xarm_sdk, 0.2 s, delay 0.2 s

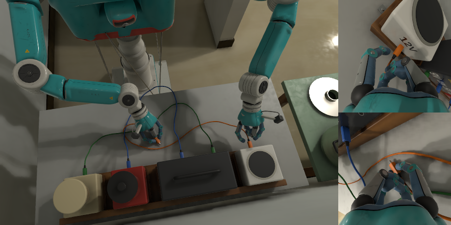R 556 63 14, 58 32 -75, -65 -36 -66, 0, tips 0 16 97, 12 0 123, 0 -16 71, -11 0 123. L 622 400 68, 66 2 -75, 75 2 66, 0, tips 0 -16 97, 21 0 123, 0 16 71, -21 0 123. Base. Camera 744 79 840, -33 6 -94, 16 99 1
right.set_servo_cartesian([555.6, 62.8, 14.5, -138.4, 0.0, -61.2])
right.set_gripper_position(0)
right.move_thumb(0.0, 16.3, 96.7)
right.move_index(12.0, 0.0, 123.4)
right.move_middle(0.0, -16.1, 71.4)
right.move_ring(-10.7, 0.0, 122.9)
left.set_servo_cartesian([622.1, 399.7, 67.9, 138.7, -0.1, 91.6])
left.set_gripper_position(0)
left.move_thumb(0.0, -16.4, 96.8)
left.move_index(21.5, 0.0, 123.1)
left.move_middle(0.0, 16.0, 71.3)
left.move_ring(-21.4, 0.0, 123.3)
base.move(0.0, 0.0, 0.0)

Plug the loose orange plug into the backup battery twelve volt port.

right.set_servo_cartesian([554.8, 62.7, 20.5, -138.4, 0.0, -61.2])
right.move_thumb(0.0, 23.3, 85.0)
right.move_index(-1.2, 0.0, 117.5)
right.move_middle(0.0, -17.1, 79.2)
right.move_ring(2.6, 0.0, 117.0)
left.set_servo_cartesian([622.2, 399.7, 67.9, 138.7, -0.1, 91.6])
left.set_gripper_position(3)
left.move_thumb(0.0, -23.1, 85.2)
left.move_index(21.7, 0.0, 123.1)
left.move_middle(0.0, 17.0, 78.4)
left.move_ring(-21.2, 0.0, 123.2)
